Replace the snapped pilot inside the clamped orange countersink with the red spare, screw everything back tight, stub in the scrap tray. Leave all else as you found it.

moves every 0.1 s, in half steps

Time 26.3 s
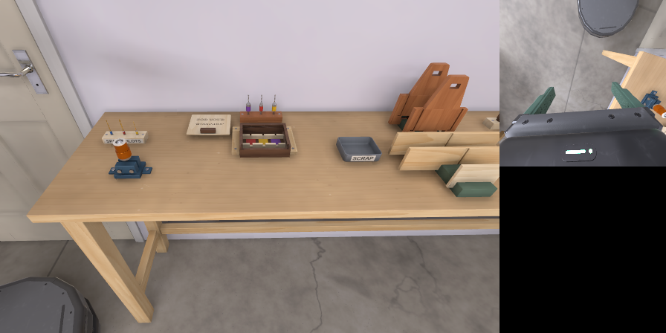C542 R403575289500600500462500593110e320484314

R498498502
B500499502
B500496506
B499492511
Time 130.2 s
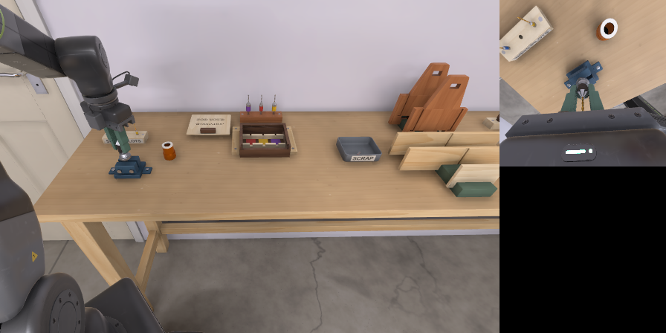C542 R421608382500600500585500447021e424489311

R500500498500616500500
R500500498500616500500
R500500498500616500500
R500500498500616500500
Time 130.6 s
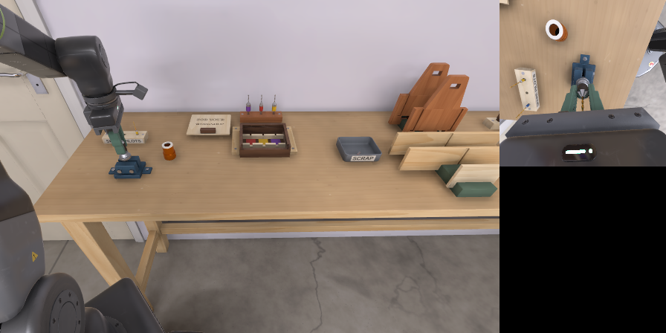C542 R421608382500600500512500401021e424489311

R500500498500616500500
R500500498500616500500
R500500498500616500500
R500500498500616500500
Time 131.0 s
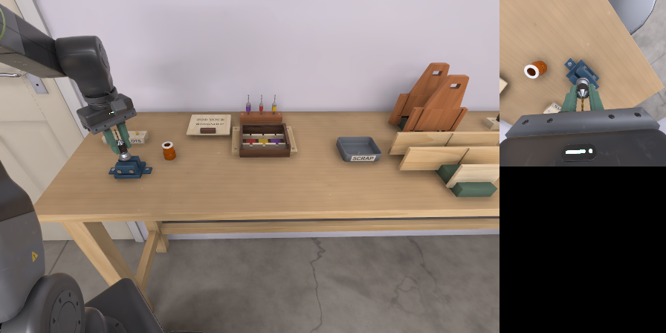C542 R421608382500600500430500428021e424489312

R500500498500616500500
R500500498500616500500
R500500498500618500500
R500500498500618500500
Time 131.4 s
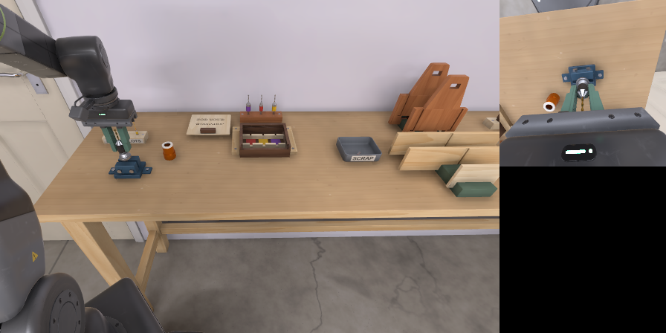C542 R421608382500600500400500498021e424489312

R500500498500616500500
R500500498500616500500
R500500498500616500500
R500500498500616500500
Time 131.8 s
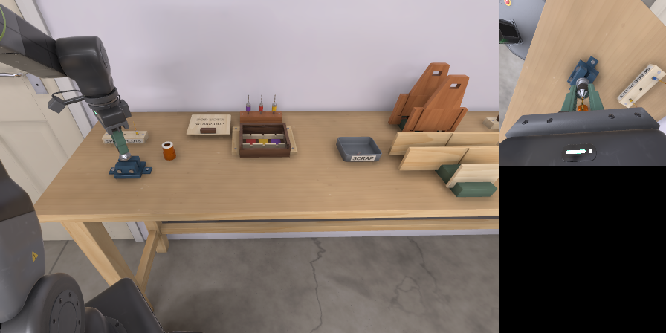C542 R421608382500600500445500584021e424489312

R500500498500616500500
R500500498500616500500
R500500498500616500500
R500500498500616500500
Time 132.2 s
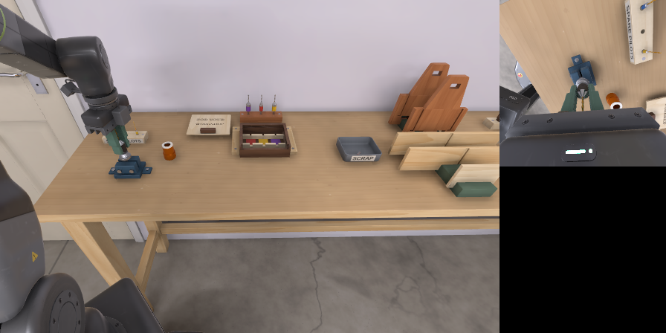C542 R421608382500600500520500598021e424489312

R500500498500614500500
R500500498500598500500
R500500498500578500511
R500500498500544500500
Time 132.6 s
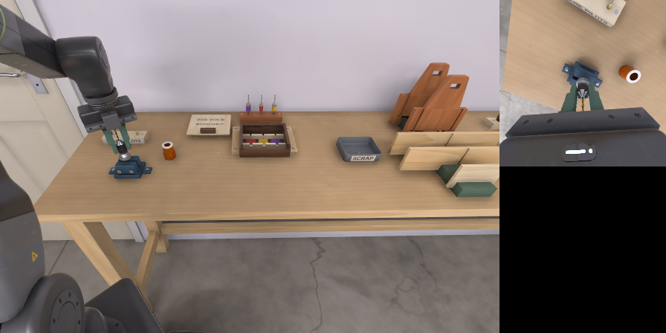C542 R421608382500600500587500549021e424489311

R500500498500514500500
hold
hold
hold
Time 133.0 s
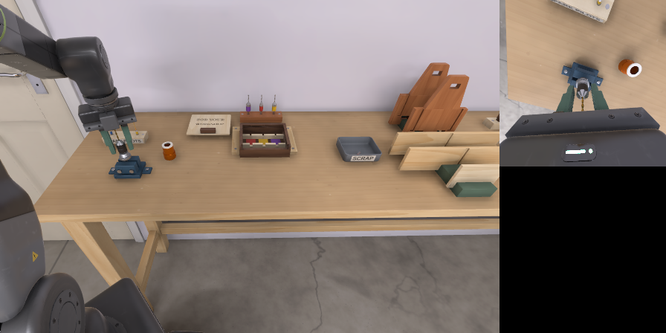C542 R421608382500600500590500543032e424489312

R498498498500478500500
R498498498500450500500
R500498498500420500500
R500498498500396500500
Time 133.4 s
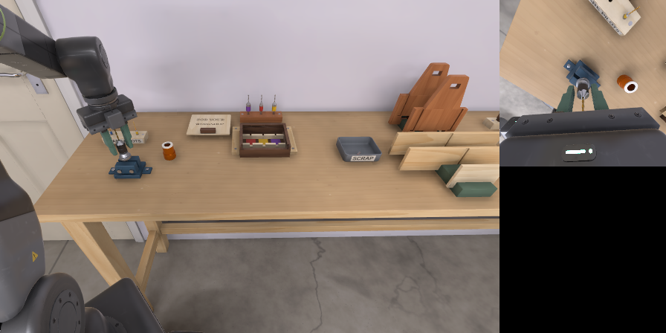C542 R421608382500600500569500572032e424489312

R500500498500386500500
R500500498500384500500
R500498498500384500500
R500498498500388500500
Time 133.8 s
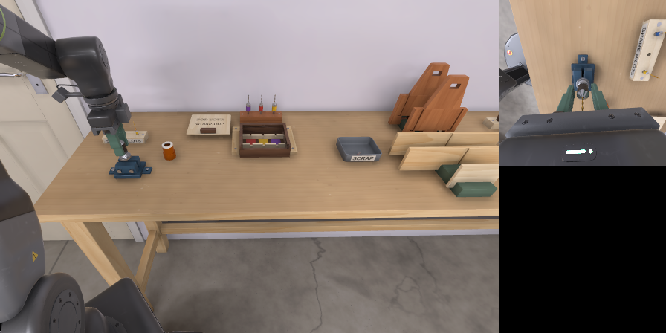C542 R421608382500600500477500597032e424489312

R500498498500412500500
R500500498500440500468
R500500498500468500500
hold
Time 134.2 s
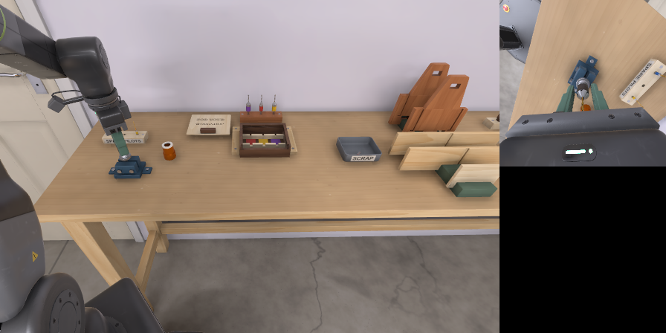C542 R421608382500600500442500581032e424489312

hold
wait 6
R501498496
hold
hold
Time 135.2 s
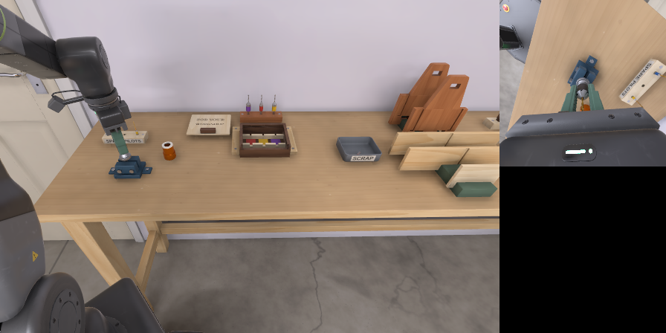C542 R421608382500600500442500581021e424489312

R501498496500522500500
R501498496500548500500
R501498496500578500500
R501498496500604500500
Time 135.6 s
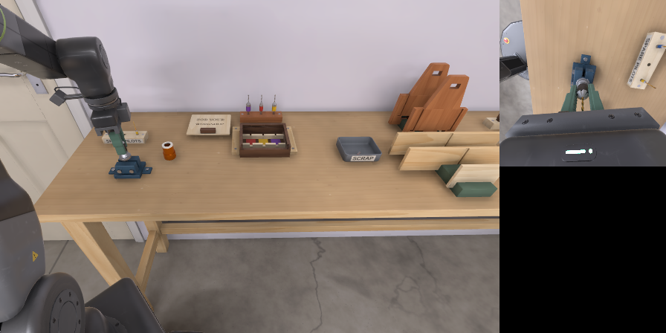C542 R421608382500600500473500596021e424489312

R501498496500616500500
R501498496500618500500
R501498496500618500500
R501498496500614500500
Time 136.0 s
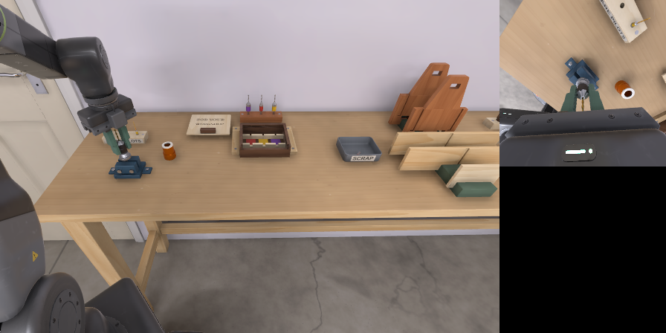C542 R421608382500600500557500582022e424489312

R501498496500592500500
R500498498500564500500
R500498498500534500500
hold
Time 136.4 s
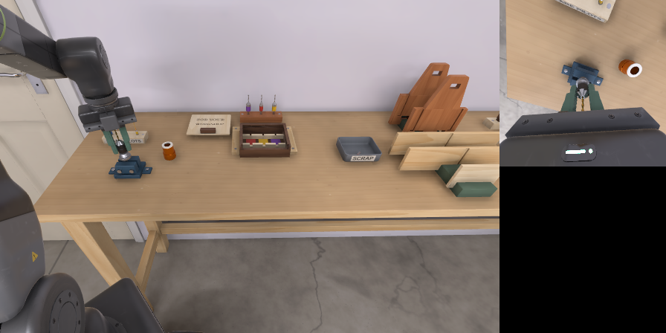C542 R421608382500600500589500545021e424489312

hold
R500498500502502500521
hold
hold
R500500498
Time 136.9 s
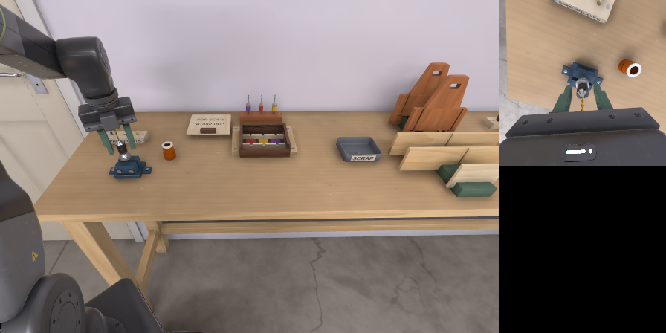C542 R421608382500600500590500544042e424489311

hold
hold
hold
R500486498
R500470498500496500500
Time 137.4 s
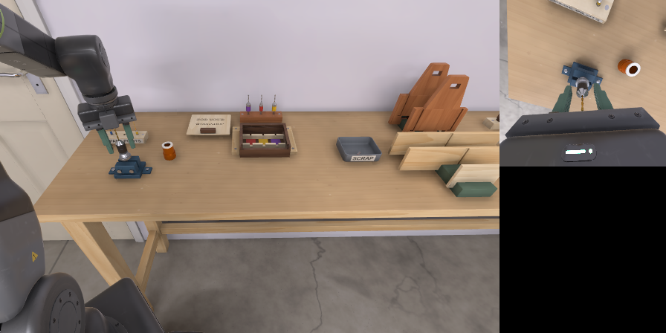C542 R421606382500600500590500544042e424489311

R498448498500470500500
R500428498500440500500
R504420501500418500500
R511424506500406500512
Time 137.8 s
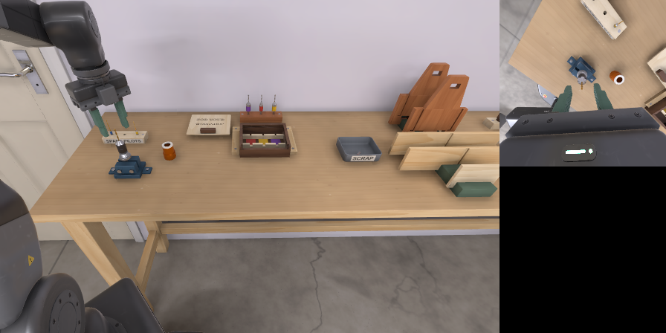C542 R422591382500600500558500581042e426486303

R528446516500404500500
R546470529500408500500
R561494541500412498500
R570510548500414498500
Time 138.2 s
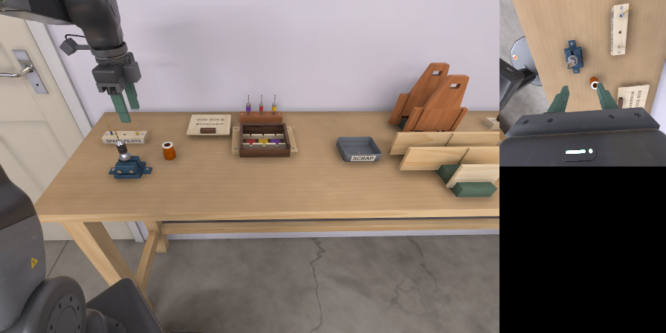C542 R431585388500600500500500600054e429486305

R568524546500412500500
R559534539500408500500
R539552526500404498500
R520568513500402498500
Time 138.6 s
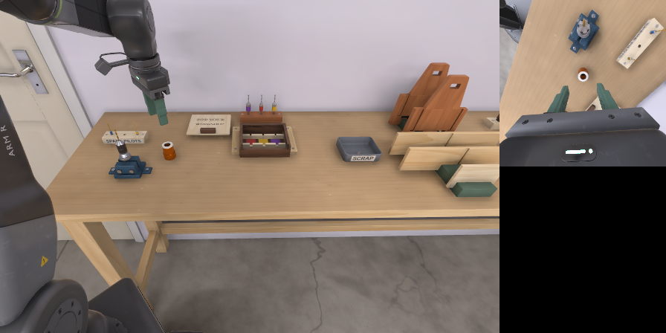C542 R444594397500600500436500576054e432491317

R508576503502408500500
R502574498502420500500
R500556498500452498500
R498534498500484498500
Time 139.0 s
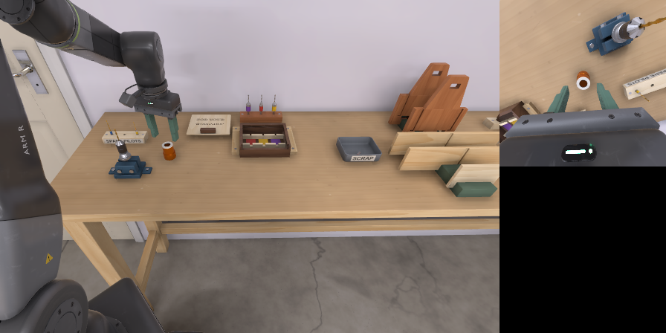C542 R445610398500600500404500529054e432495325

R498514498
hold
hold
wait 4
R501510496
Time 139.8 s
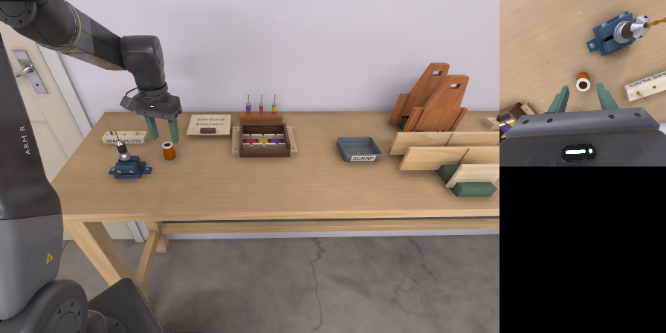C542 R445611398500600500404500529054e432496326

R500526498
R500546498
R498558498
R498548498
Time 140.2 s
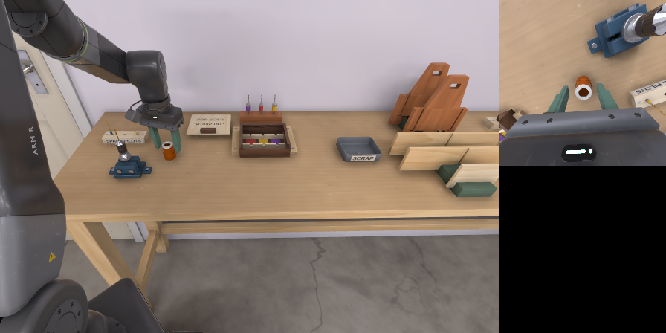C542 R445621398500600500404500529054e432499331

R500532498
R500514498
hold
hold
R498498498500500500469
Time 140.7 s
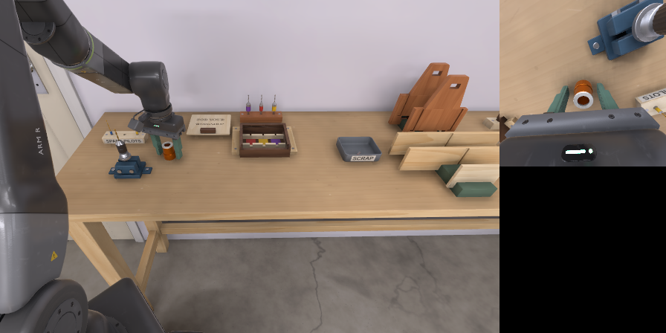C542 R445625398500600500404500529054e432501334

hold
R500498498
hold
hold
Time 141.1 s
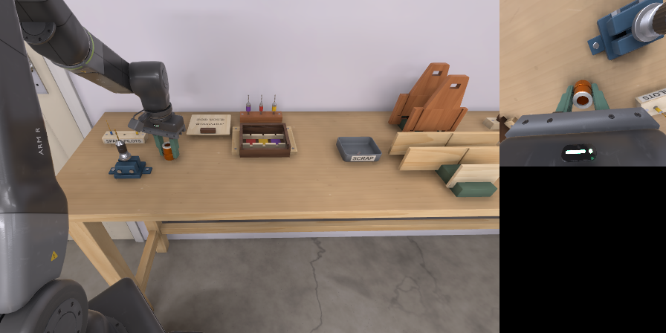C542 R445625398500600500404500529033e432501334

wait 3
R500486498500498500500
R500470498500492500500
R500444498502474500500
R498418498502456500500
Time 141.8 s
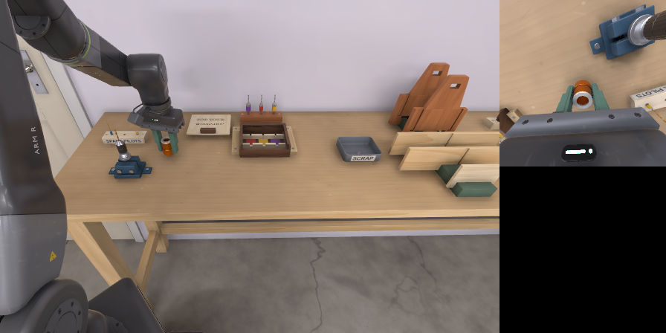C542 R445619398500600500402500520033e432498330

R499396496500442500500
R499384496498430500500
R489384490498422500500
R476392481500416500500
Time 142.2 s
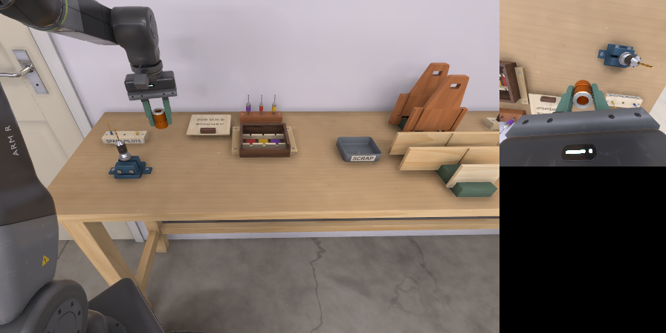C542 R444598398500600500403500476033e432491317

R451416463500408500500
R430440450500402500500
R421462444500408500500
R425480445500418500500
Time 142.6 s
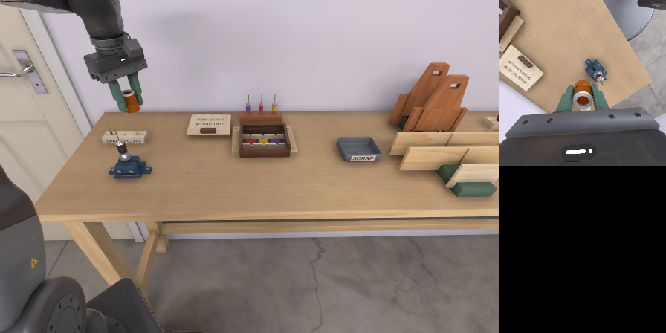C542 R430580388500600500449500414033e429485302

R443506460500430500500
R465528475500442500500
R484544488500456502500
R495552495500470502500
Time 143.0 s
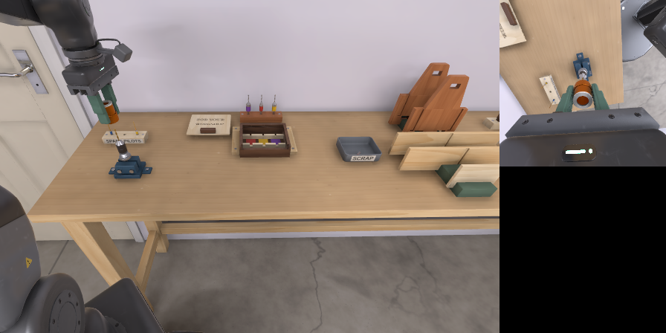C542 R421585382500600500492500400033e427485299

R500550498500484500500
R500544500
R500542498
R500542498
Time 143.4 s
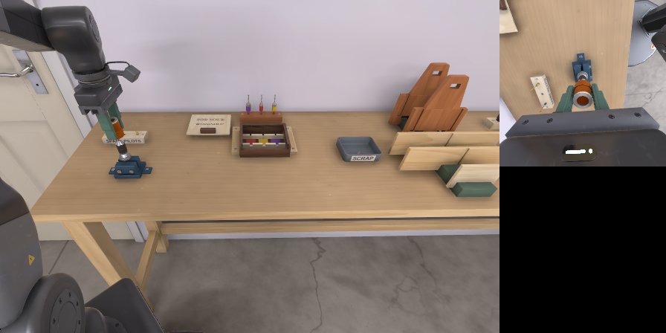C542 R421596382500600500500500400033e426486305

R500540498
R500538498
R500532498
R500524498
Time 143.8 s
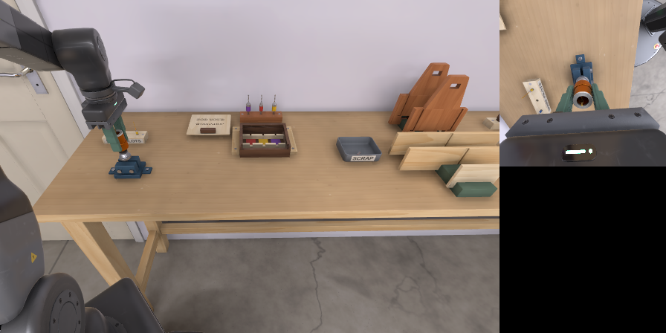C542 R421605382500600500499500400033e424488309

R500512498
hold
hold
R500500498500470500500
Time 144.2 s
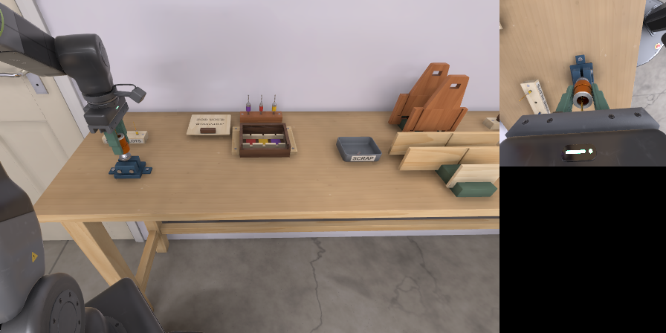C542 R421607382500600500499500400033e424489310

R500504498500438500500
R498508498500412500500
R498506498500396500500
R500504500500390500500
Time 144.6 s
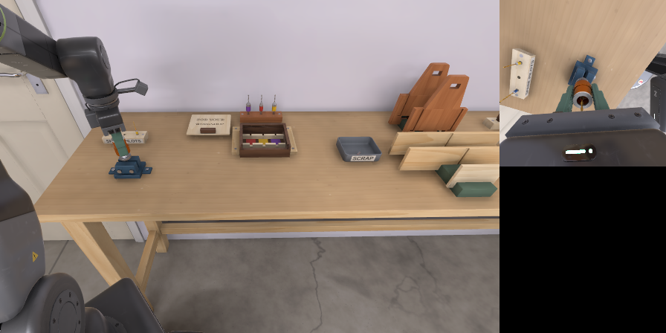C542 R421608382500600500559500419033e424489312

R500502500500388500500
R498502498502394500500
R498500498502404500500
R500498498500426500500
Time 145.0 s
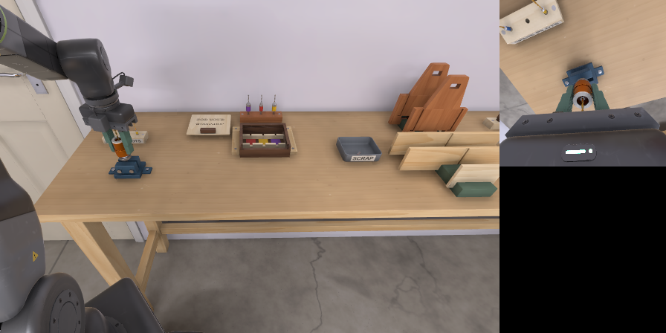C542 R421609382500600500599500486033e424489312

R500498498500450500500
R500498498500474500500
hold
hold
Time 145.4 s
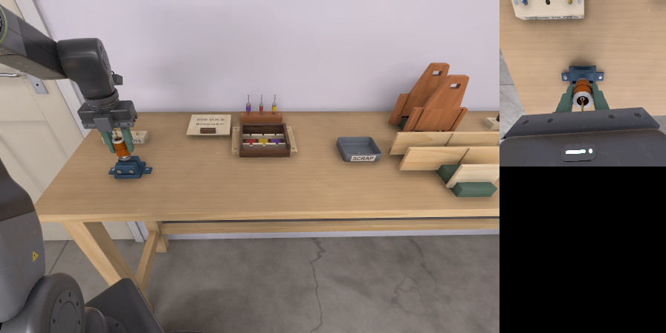C542 R421609382500600500600500510033e424489312

R500504498
R500508498500506500500
R500504498500532500500
R501500496500562500500
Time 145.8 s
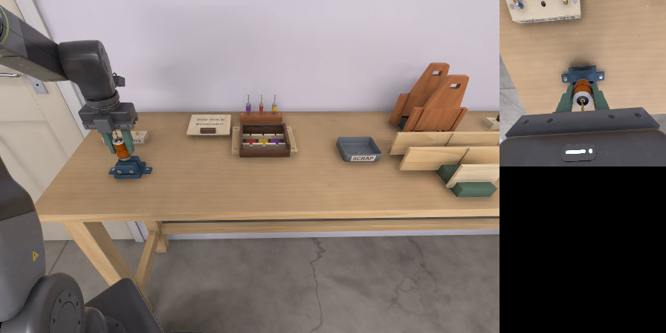C542 R421610382500600500600500505033e424490313

R501500496500590500500
R501500496500608500500
R501500496500614500500
R501500496500616500500
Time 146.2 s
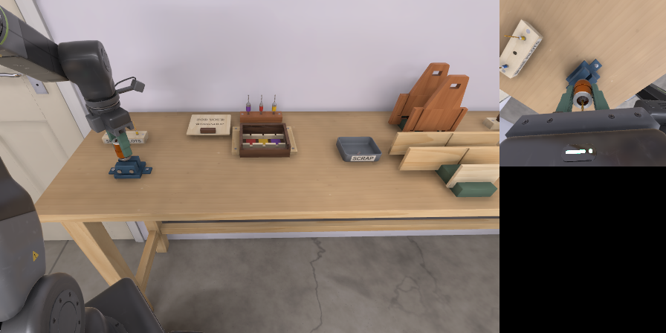C542 R421610382500600500571500429033e424490313

R501500496500616500500
R501500496500616500500
R501500496500616500500
R501500496500616500500
